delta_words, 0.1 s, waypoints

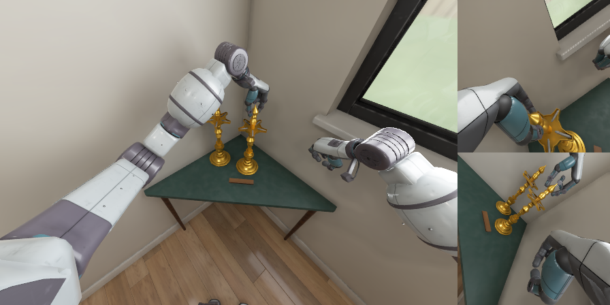R 375 507 403, 30 94 17, -49 0 87, 0, tips 24 45 133, 27 71 136, 9 55 93. L 114 402 608, 0 100 0, -81 0 -59, 17, tips 24 -31 153, 23 -81 155, 9 -55 87. Base. Head 6 48. Camera 804, 0 74 67, 100 0 0

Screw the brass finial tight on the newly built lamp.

R right 0t500500500i500500500m500500500 L up 1 close 15t497487498i502512498m500500499 B500500500 E496500
